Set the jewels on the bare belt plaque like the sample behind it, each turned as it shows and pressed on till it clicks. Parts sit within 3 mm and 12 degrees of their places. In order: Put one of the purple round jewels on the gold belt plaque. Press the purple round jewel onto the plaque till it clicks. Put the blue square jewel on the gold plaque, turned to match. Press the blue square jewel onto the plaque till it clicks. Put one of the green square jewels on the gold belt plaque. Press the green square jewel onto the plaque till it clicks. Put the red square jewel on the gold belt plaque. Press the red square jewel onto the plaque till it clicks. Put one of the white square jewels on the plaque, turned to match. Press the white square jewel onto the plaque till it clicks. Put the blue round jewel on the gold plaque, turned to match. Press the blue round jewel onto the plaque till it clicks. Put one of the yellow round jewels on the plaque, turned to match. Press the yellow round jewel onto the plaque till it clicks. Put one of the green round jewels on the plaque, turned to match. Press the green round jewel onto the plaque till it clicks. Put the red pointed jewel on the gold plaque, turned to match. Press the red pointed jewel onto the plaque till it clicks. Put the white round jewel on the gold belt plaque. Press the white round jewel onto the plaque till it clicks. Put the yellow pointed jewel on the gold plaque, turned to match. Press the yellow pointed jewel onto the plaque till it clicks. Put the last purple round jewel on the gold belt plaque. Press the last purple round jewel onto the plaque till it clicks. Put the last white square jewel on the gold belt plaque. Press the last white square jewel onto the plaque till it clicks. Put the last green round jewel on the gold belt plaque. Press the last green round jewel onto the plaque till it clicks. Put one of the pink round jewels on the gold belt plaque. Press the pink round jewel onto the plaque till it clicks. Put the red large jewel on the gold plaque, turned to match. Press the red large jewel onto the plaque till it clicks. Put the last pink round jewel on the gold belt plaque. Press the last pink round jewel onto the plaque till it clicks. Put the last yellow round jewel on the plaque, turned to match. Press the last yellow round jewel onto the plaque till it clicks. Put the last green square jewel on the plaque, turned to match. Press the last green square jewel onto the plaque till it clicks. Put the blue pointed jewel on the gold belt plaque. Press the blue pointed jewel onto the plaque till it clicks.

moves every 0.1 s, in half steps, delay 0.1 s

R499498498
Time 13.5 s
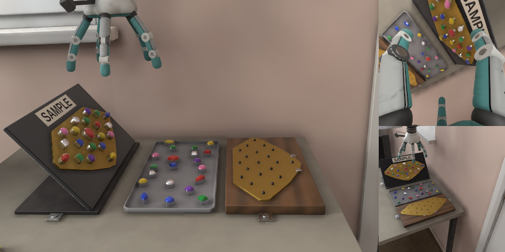C519 R463533450500600500507500600158t500410647i585472647m553573647r447573647l415472647e396395432

Ri502499499l498499499
Ri510497495l490497495
Ri519494489l481494489
Ri518494489l482494489
Ri516495489l484495489
Ri511496491l489496491
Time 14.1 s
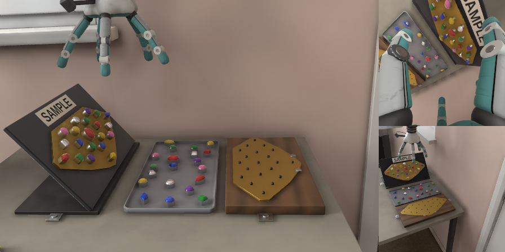C519 R463533450500600500507500600158t500410647i604466637m553573647r447573647l396466637e396395432

Ri507498494l493498494
hold
hold
R498508486t500504500m498497500r502497500
R499522469500504500500t500507500m496494500r504494500
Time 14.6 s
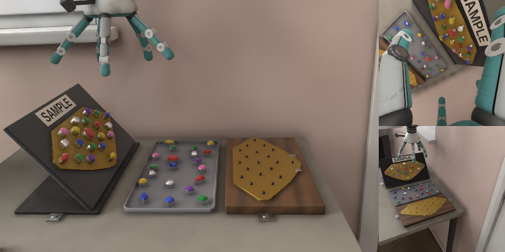C519 R463533450500600500507500600158t500410647i612464629m553573647r447573647l388464629e396395432

R501540446500506500500t500510500m494492500r506492500
R502556426500508500500t500510500m494492500r506492500
R500554428502508499500t500508500m494492500r506492500
R501540443500506497500t500506500m494492500r506492500
R499522466499502498500t500505500m494491500r506491500
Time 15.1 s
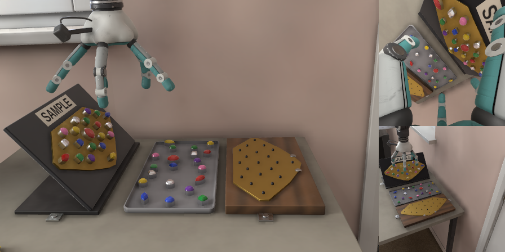C519 R464545435500600501513499599133t500425647i612464629m544560647r456560647l388464629e404399427

Rt500506500m494491500r506491500
Rt500507500m494491500r506491500
Rt500507500m493491500r507491500
Rt500508500m493491500r507491500
Rt500508500m493491500r507491500
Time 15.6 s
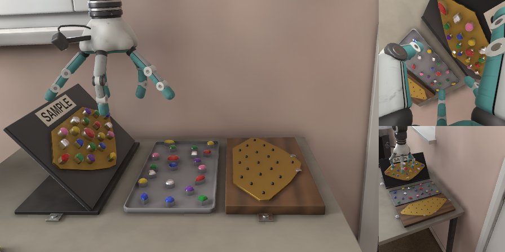C519 R464547432500600500514500599104t500435647i612464629m534547647r466547647l388464629e406401426

R497498497t500508500m493491500r507491500
R497496497t500508500m493491500r507491500
Rt500509500m493490500r507490500
Rt500510500m493490500r507490500
Rt500510500m493490500r507490500
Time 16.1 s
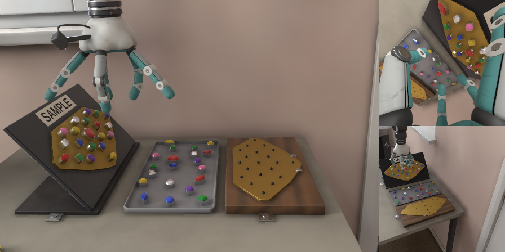C519 R464547432500600500514500599072t500448647i612464629m524533647r476533647l388464629e406401426

Rt500510499m493491499r507491499
Rt500511499m493491499r507491499
Rt500511500m497495500r503495500
Rt500511500m497496500r503496500
Rt500511500m498497500r502497500 B502499500
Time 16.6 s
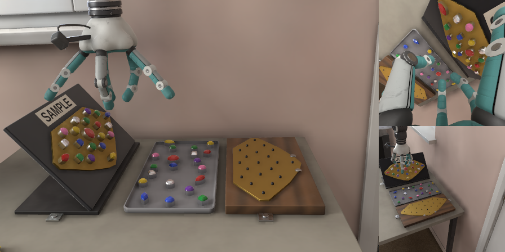C519 R464547432500600500514500599042t500465647i612464629m515521647r485521647l388464629e406401426

Rm499498499r501498499 B509494500
Rt500514493i497501503m491488493r509488493l503501503 B521487500
Rt500501500i501500500m500499500r500499500l499500500 B532480500
Rt500500501m501502501r499502501 B539475500
Rt500511495i498500502m495493496r505493496l502500502 B541473500
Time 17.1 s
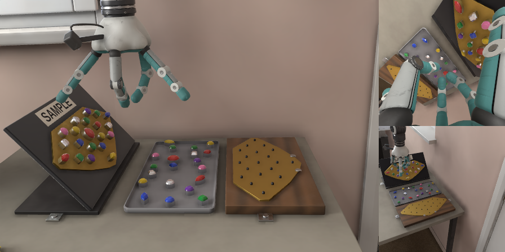C519 R473547425500600500514500599023t500478644i613464629m511515644r489515644l387464629e413401420

Rt500498501i500500499m502503501r498503501l500500499 B539475500
Rt500497501m501502501r499502501 B532479500
Rt500493504i503499497m504506503r496506503l497499497 B522486500
Ri502499498m502503502r498503502l498499498 B510494500
hold
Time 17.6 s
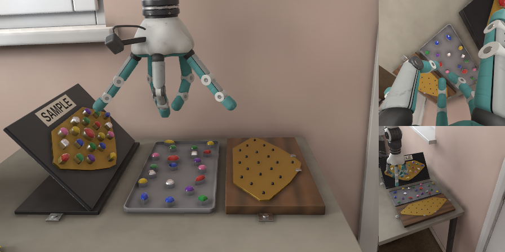C519 R490547412500600500514500599028t500477646i610464632m512517646r488517646l390464632e431400407

Ri504499497l496499497
hold
Ri502499498l498499498
hold
hold
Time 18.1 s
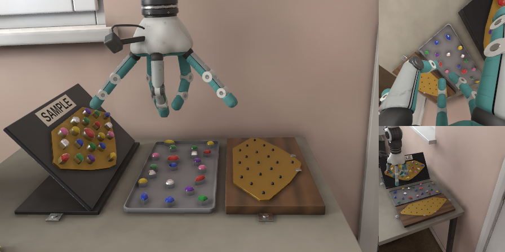C519 R490547413500600500514500599030t500477646i613463629m513518647r487518647l387463629e431401407

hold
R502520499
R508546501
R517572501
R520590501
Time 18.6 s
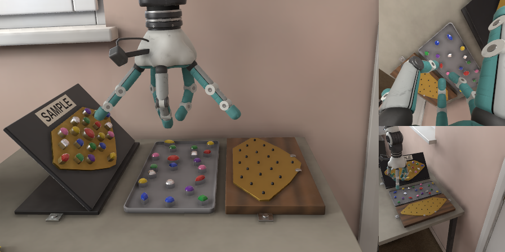C519 R491554413500600500514500599030t500477646i613463629m513518647r487518647l387463629e435404407

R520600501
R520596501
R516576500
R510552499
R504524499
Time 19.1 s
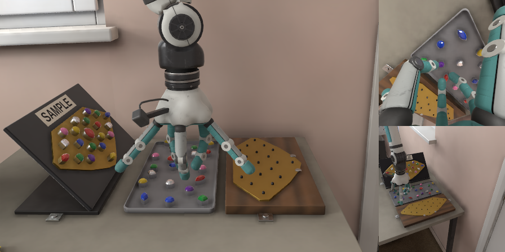C519 R497578414499600500514500599030t500477646i613463629m513518647r487518647l387463629e451423409

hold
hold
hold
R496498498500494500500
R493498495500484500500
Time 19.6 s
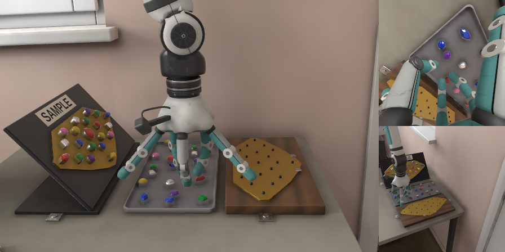C519 R497580414500600500513500599030t500477646i613463629m513518647r487518647l387463629e453426409

R490498495502474499500
R488498495502466499500
R486498493500464500500
R488498492500462500500
R488498492500462500500
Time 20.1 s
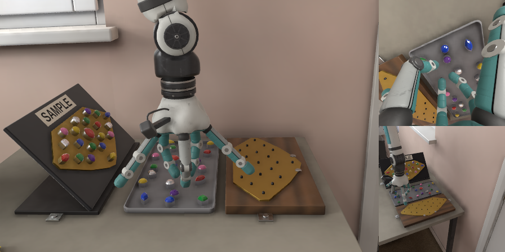C519 R495580413500600500486500599030t500477646i613463629m513518647r487518647l387463629e452425408

R486498493500464500500
R488498495500464500500
R488498495500462500500
R488498495500462500500
R489498494500466500500
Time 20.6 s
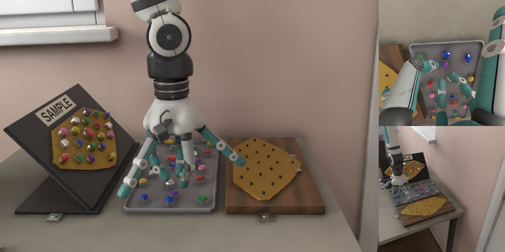C519 R492580411500600500452500588030t500477646i613463629m513518647r487518647l387463629e452424408

R490498495500472500500
R492498497500480500500
R495498497
hold
hold
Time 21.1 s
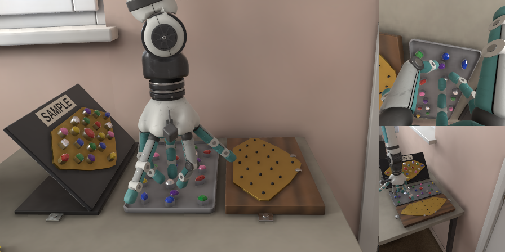C519 R490580411500600500436500577030t500477646i613463629m513518647r487518647l387463629e451423407

hold
R499514498
R500526497
R500526497
R499520498
R496516498
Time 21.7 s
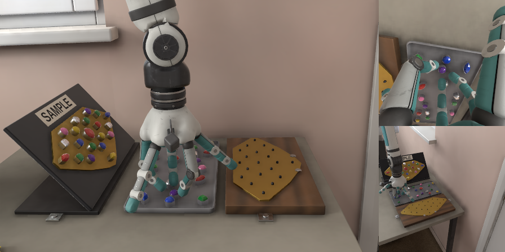C519 R491584410500600500436500577030t500477646i613463629m513518647r487518647l387463629e454427407

R496514498
R499508498502498499500
hold
hold
hold
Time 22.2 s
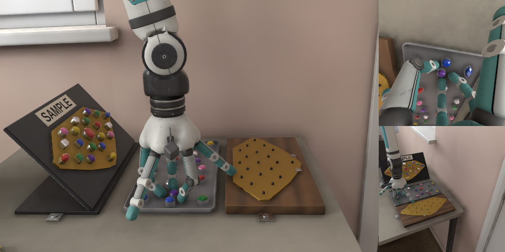C519 R490587410500600501436500577029t500477646i613463629m513518646r487518646l387463629e455429407

R499500498t500502500m498498500r502498500
R499498498t500504500m497496500r502496500
Rr503496500
Rt500504500m497496500r503496500
Rt500504500m497496500r503496500
Rt500504500m497496500r503496500
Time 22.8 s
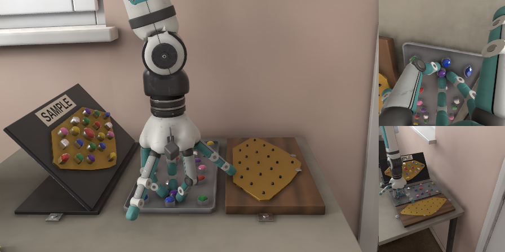C519 R490587410500600501436500577019t500482646i613463629m510514646r490514647l387463629e455429407

Rt500504500m497496500r503496500
R499498498t500499500m497496500r500500499
R499496498t500502498m499498498r501498498
R504478499t500506497i498501502m498496497r503495497l502501502
R511458501t500508496i494502506m498497497l506502506
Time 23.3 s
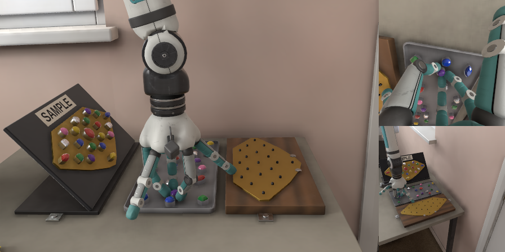C519 R490586410500600501436500577014t500483646i613463629m508511647r492512646l387463629e455428407

R535446504t500506497i493503506r502496498l507503506
R563446505i493503506l507503506
R589466510t500505498i496501503l504501503
R601488512i499500501
R606498511
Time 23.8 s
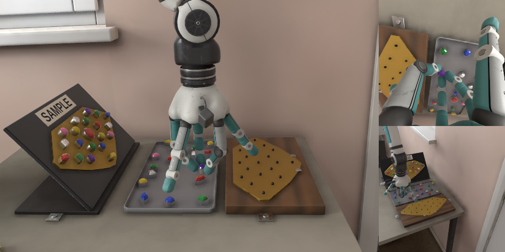C519 R506575412500600501436500577013t500484646i601467639m508511646r492512646l399467639e452424407

R606498511
R604498512m499497498l498500499
R600500511
R579502508
R555502505
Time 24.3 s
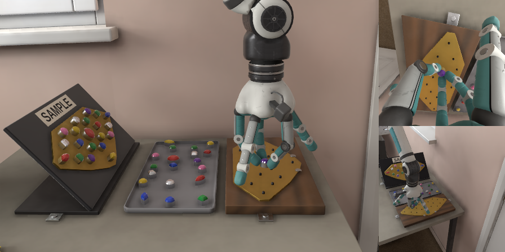C519 R535576416499600500436499577013t500484646i602467638m508511646r492512646l398467639e460441408

R528500502
R507498499
hold
hold
R497516500t500504498m499498499r500497499
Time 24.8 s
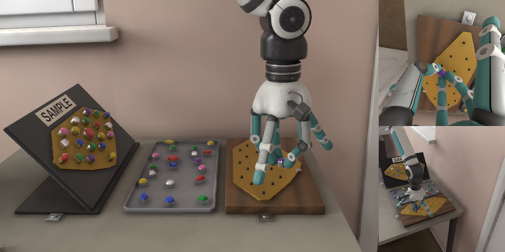C519 R540576416500600501436500577013t500484646i602467638m508511646r492512646l398467638e462448409

R496530501t500501500m500499500r500499500
R496528501t500499500m500501500r500501500
R500514500m500501500
R497506500m501501500r499501500
Rt500499500
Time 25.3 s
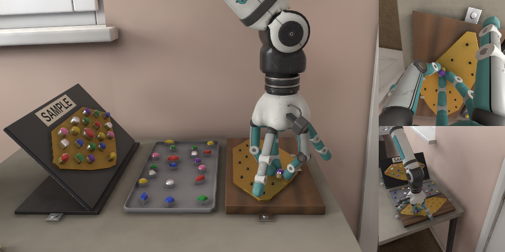C519 R540582417500600501436500577015t500482647i602467638m508512646r492513647l398467638e463452409

R499498498t500497500m502502500r498502500
hold
R497490497t500499500i504499497m502502500r498502500l496499497
R497482497t500503500i510497491m499499500r501498500l489496491
R500478497t500505500m497497500r502496500
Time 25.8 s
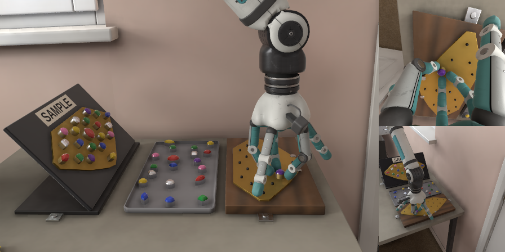C519 R540581417500600501436500577021t500480647i604466637m510514646r490515647l396466637e463451409

R500482497t500505500r503496500
R500488497t500505500m497496500r503496500
Rt500505500m498496500r503496500
Rt500503499m499498499r502498499l499500499
Rt500505498i502499498m497496498r503496498l501501501
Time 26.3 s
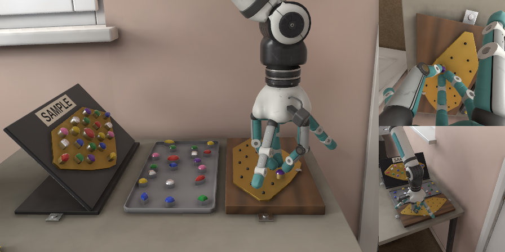C519 R540578416500600501436500577007t500488647i608465634m507509647r493509647l389464631e462449409

Rt500501499i505498495m499500499r501499499l498500498
R499506498t500503498i503499497m497498498r503497498l499499499
R499516498i501500499m497498499l501500501
R496528498t500502499i498501501l503501502
R496536498i498501501l504501503
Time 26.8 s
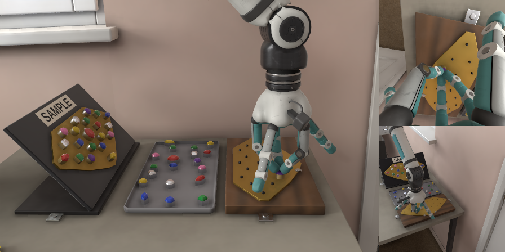C519 R540580416500600501436500577003t500492644i607465635m507507646r494507646l391465633e463451409

R495534497l503501503
Ri501499499l506502504
R493532498l505502504
Ri503499498
R493528498i502499498m497498499r502498499l502501501
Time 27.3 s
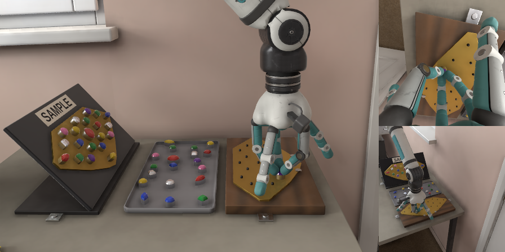C519 R541581416501600501436500577003t500493643i601467639m508509646r493508646l398467638e463453409

R493504498i501500500m499499499r501499499l500500499
R492478499i499500501m500501500r500501500l498499499
R477470507498494501500t500500499m501501500r500501500
R455472518500486500500t500497500i501500500m502503500r499503500l497499498
R427484532500476500500t500491501i506498495m503505500r497505500l495498496
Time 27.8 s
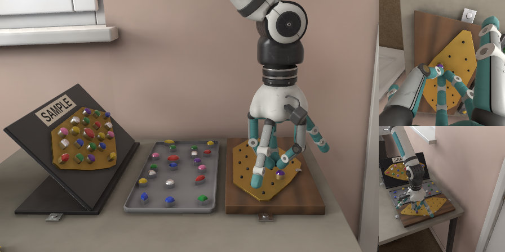C519 R538577418500600500433500575005t500493644i602466638m508509646r493509646l396466637e462448409

R411494541500468500500t500489502i506498495m504506500r496507500
R403498548500464500500t500492502i504499496m503505501
R402498546500464500500i504499497l496499497
R402498546500466500500t500498501i504499496l496499496
R402500546501466502500m500501500
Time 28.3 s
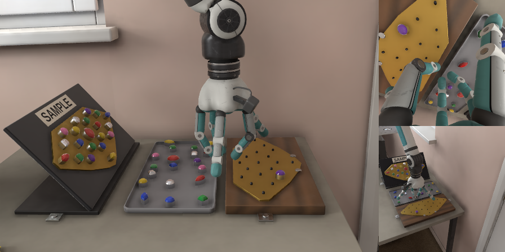C519 R513576430501600500414501551022t500481646i605466636m512515647r489516646l392465633e455432416

R404506545501466502500l496499496
R409512542500468500500i505499496l494498494
R427514532500474500500
R450516522501482502500i504499496l496499496
R475510508i504499496l496499496
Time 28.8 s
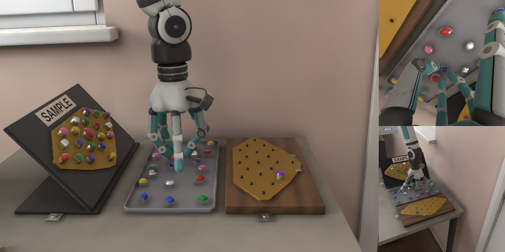C519 R491579441501600500403501525023t500480646i609465633m512516647r489516646l390464632e449424426

Ri504499496
R499498498500500500500l496499496
hold
hold
R499514498
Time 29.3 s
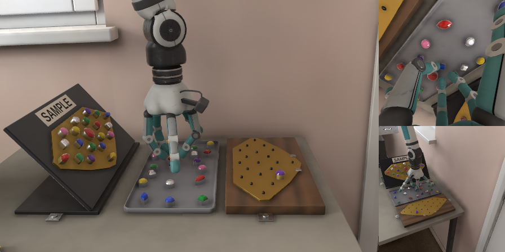C519 R489580442500600500403500523023t500480646i613464629m512516647r489516646l391465632e448425427

R497528500
R497530500
R499522498t500501500m499499500r500499500
R499512498t500505500m497496500r502496500
R499504498
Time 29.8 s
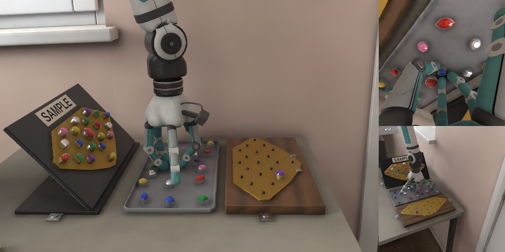C519 R489586442500600500403500523022t500481646i613464629m511516647r489516646l390465632e451430428

Rt500505500m497496500r503496500
Rt500505500m497496500r503496500
Rt500501500m499499500r501500500
R499500498t500504497i498500502m498497497r502498497l498499498
R499498498t500507495i495501504m496494496r504495496l501500500
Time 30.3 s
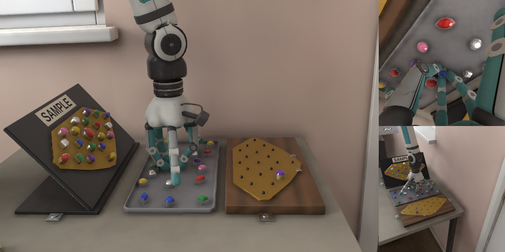C519 R489587442500600500403500523015t500485648i613464629m509513648r491513647l391465632e451430428

R500480497t500508495i494502505m496494496l504501503
R506460495500502500500t500507496i494502505l505502504
R524446485500512500500i494502505l504501503
R544444474500522500500t500506497i494502505l502500501
R562462467500528500500i494502504m495494496r504495497
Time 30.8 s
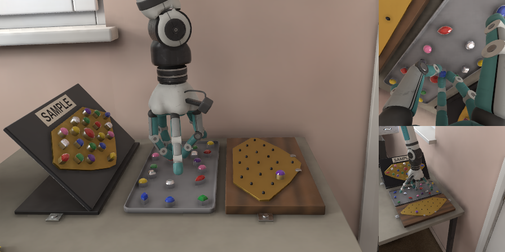C519 R493578440500600500404500529013t500486646i605466636m509512647r491512646l400468640e449425426

R569486463500530500500i494502504l499500499
R572498461500532500500i493502504
R572500461500534500500i493502504l497499498
R573498462502534499500i493502504
R572498461500534497500i493502503
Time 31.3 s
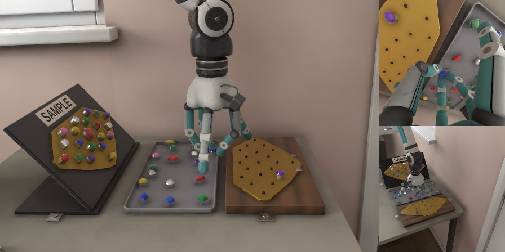C519 R512575430499600500417499556013t500486646i595469642m509512646r491512646l404469643e453429418

R572498461499532498500
R570500462500530500500
R556502470500526500500
R537502478499518498500
R518500490
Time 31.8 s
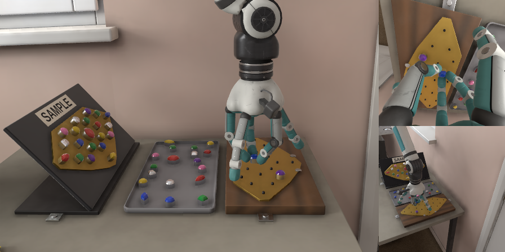C519 R530576421499600500435499576013t500486646i589471645m509512646r491512646l403468642e459439412

R503498495
R499496498502502499500
hold
R497498500500500500500
R496502498t500505498m497496498r503496498
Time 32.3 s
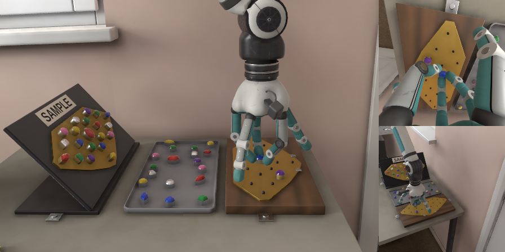C519 R532576420500600500438500578013t500486646i589471645m509512646r491512646l403468642e460441411

R499516498t500502499m499499499r501499499l499500500
R499528498500498500500t500500499m500501500r500501500
R499526498t500499500
R500516500t500499500m500501500r500501500
R499506498t500499500m501501500r499501500l501500501
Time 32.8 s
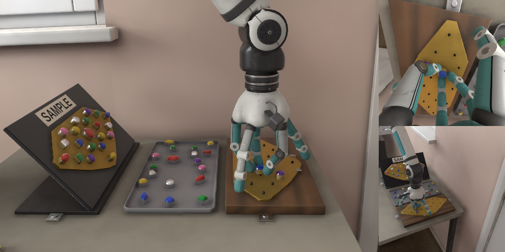C519 R532581420500600500437500577016t500485646i589471645m510514647r490513647l402468641e461445411

Rt500497500i503499499m502502500r498502500l499500500
Rl498499499
R499496498i510497494r499501500l493498495
R499490498t500499500i513496492l494498496
R497484500t500502500i520494486m498498500r501499500l487496489
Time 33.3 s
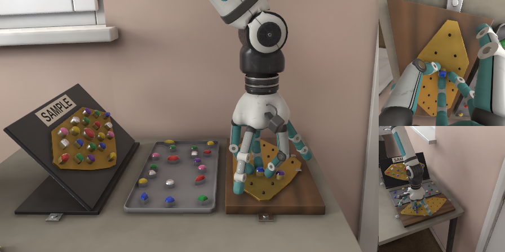C519 R532582420500600500437500577022t500482646i595469641m511515647r489515646l398467639e461446411

R497480500t500505500i515495489m497495500r503496500
R497480500m497495500
Rt500505500m496495499r503496500
R497494500500502500500t500504500r503496500
Rt500503498i499500501m497497498r502498498l501500501
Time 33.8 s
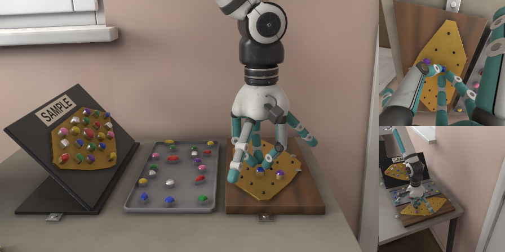C519 R532578420500600500437500578010t500487647i612464629m508510647r492511647l387464629e460443411

R499498498t500501500i501500500m499499500r501499500l500499500
R497500497t500501500m499499500r501499500l501500500
R497506497t500503499i497501503m498498499r503497499l502501502
R499516498t500500501i499500500m499500500r501499500l499500499
R499530498t500499501i501499498r501499500
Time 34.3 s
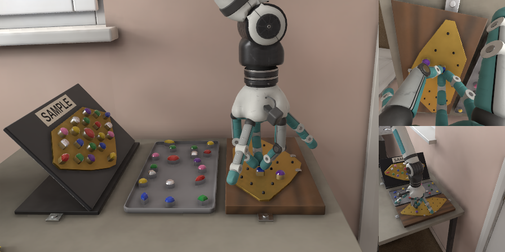C519 R531579420500600500437500578004t500491645i611464631m507508646r493509647l388464630e460443411

R499536498i503499497r501500500
R496534498i502499498
hold
Ri504499496m498499500r501499500
Ri503499497m498500500
R494526500t500501500i502500498m498499499r501499499l501500501
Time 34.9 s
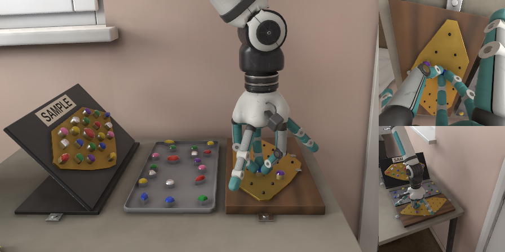C519 R532581420500600500437500578006t500491646i610464632m508509646r493509647l387463629e461446411

R494502500t500501500i501500500m499500500r500499500
R492478499t500499500i500499500m500500501r500501500l500500499
R477470507i500499500m501501500r500501500l500500499
R455472516t500499501i503499497m498499500r502499500l499500499
R425484526t500501500m498498499r502498499l499500500
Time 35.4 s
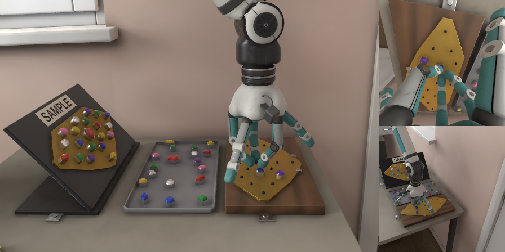C519 R529577422500600500437500578007t500490646i610463632m508510647r493510647l388463629e460441412

R407492534t500504498i500501500m497497498r503496498l502501502
R400496537t500501500i501500499m499500500r501499500l501500501
R397498537500502500500t500499501i501500499m499500500
R397500537
R400500537
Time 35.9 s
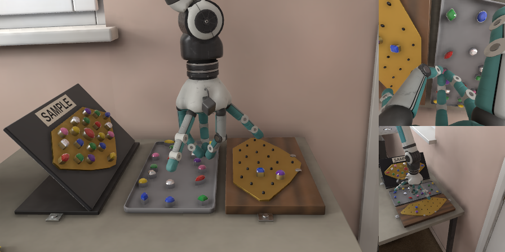C519 R504576431501600500438501579005t500490646i612464630m508508647r493508647l388463629e452427418

R400504537
R406510535501502502500
R425516526
R449516518
R474510507
